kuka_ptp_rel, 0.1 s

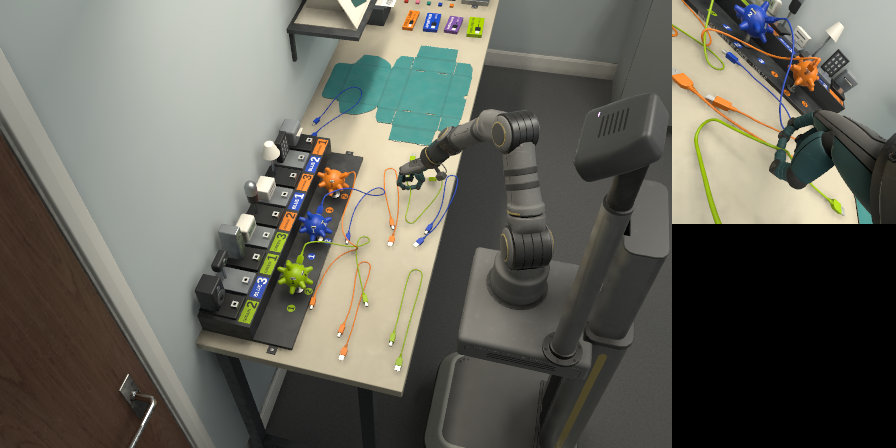R joints 69 34 17 107 49 31 -96, 395 -297 46, 0 8 -100, 100 0 0, 0, tips 16 32 90, 19 42 91, 5 37 53. Torso joints 576. Base. Camera 137 1012 1491, 23 -60 -77, -96 -28 -7

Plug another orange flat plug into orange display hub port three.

PTP_REL {A1 0.80, A2 1.04, A3 1.67, A4 1.37, A5 1.74, A6 -2.28, A7 -2.37}
